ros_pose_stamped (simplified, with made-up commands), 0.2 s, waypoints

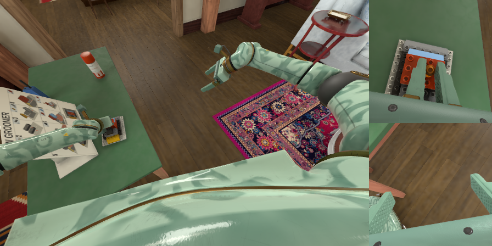R 567 -235 224, 30 57 -76, 89 -46 0, 110. L 535 305 100, 66 8 -75, 11 -99 0, 14. Base. Camera 113 -15 685, 47 -11 -88, -23 -97 0
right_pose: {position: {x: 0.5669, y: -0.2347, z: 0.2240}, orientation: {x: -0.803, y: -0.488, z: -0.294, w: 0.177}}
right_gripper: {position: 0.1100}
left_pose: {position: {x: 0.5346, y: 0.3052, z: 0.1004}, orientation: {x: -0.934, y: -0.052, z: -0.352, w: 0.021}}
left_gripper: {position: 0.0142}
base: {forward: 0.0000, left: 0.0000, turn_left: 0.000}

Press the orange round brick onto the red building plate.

right_pose: {position: {x: 0.5672, y: -0.2349, z: 0.2237}, orientation: {x: -0.803, y: -0.487, z: -0.294, w: 0.177}}
left_pose: {position: {x: 0.5350, y: 0.3050, z: 0.0981}, orientation: {x: -0.935, y: -0.052, z: -0.350, w: 0.020}}
left_gripper: {position: 0.0004}
base: {forward: 0.0002, left: 0.0001, turn_left: 0.000}
